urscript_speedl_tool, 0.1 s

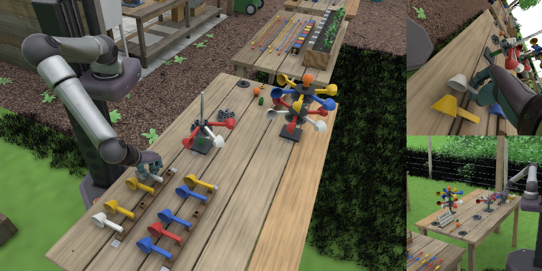R -176 782 663, 18 98 -10, 47 1 88, 10, tips 15 33 124, 24 58 126, 6 59 125, -10 41 66, -22 39 59. Base. Camera 827, 1 66 75, 100 -2 0

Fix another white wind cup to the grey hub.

speedl(in_tool([-0.002, 0.001, -0.007, 0.00, 0.00, 0.00]), a=5)
rq_move(255)
set_thumb([0.005, 0.027, -0.018])
set_index([-0.008, -0.026, -0.013])
set_middle([0.000, -0.005, -0.010])
set_ring([0.000, 0.000, 0.000])
set_little([0.000, 0.000, 0.000])
set_base([0.000, 0.000, 0.00])
